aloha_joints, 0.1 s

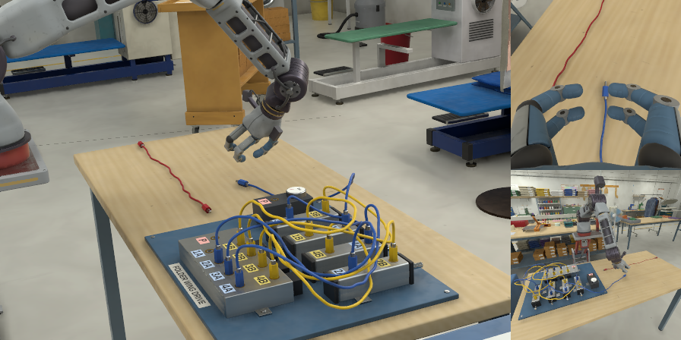R joints -2 66 76 38 64 -47, 761 163 84, -32 55 -77, 90 42 -7, 32, tips 18 -24 130, 18 24 131, -18 24 130, -18 -25 130. Torso joints 567. Base. Camera 151 -1615 661, 32 89 -31, 93 -36 -7
[-0.039, 1.155, 1.333, 0.670, 1.122, -0.821, 0.25, 0.018, -0.024, 0.130, 0.018, 0.024, 0.131, -0.018, 0.024, 0.130, -0.018, -0.025, 0.130, 0.567, 0.000, 0.000, 0.000]

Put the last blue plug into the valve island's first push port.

[-0.032, 1.253, 1.260, 0.770, 1.149, -0.900, 0.25, 0.018, -0.024, 0.130, 0.018, 0.025, 0.131, -0.018, 0.024, 0.130, -0.018, -0.024, 0.130, 0.567, 0.000, 0.000, 0.000]
